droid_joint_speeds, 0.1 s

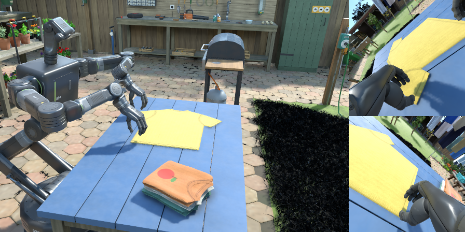R joints 97 30 -85 105 -126 79 -111, 555 -52 52, 0 0 -100, 99 14 0, 35, tips 15 22 124, 21 72 125, 4 72 125, -12 72 122, -27 74 109. L joints 101 64 -90 138 54 -86 84, 431 222 51, 0 0 -100, -99 -14 0, 36, tips 15 -21 124, 21 -72 125, 4 -72 125, -12 -73 122, -28 -75 109. Torso joints 172. Base. Camera 1117 -1185 708, -28 86 -42, 95 32 2

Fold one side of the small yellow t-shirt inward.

[-0.09, -0.01, -0.06, -0.04, -0.10, -0.09, 0.01, 0.64, 0.000, 0.000, 0.000, 0.000, 0.000, 0.000, 0.000, 0.000, 0.000, 0.000, 0.000, 0.000, 0.000, 0.000, 0.000, -0.13, 0.04, -0.07, 0.00, -0.18, 0.09, 0.01, 0.62, 0.000, 0.000, 0.000, 0.000, 0.000, 0.000, 0.000, 0.000, 0.000, 0.000, 0.000, 0.000, 0.000, 0.000, 0.000, 0.000, 0.000, 0.000, 0.00]
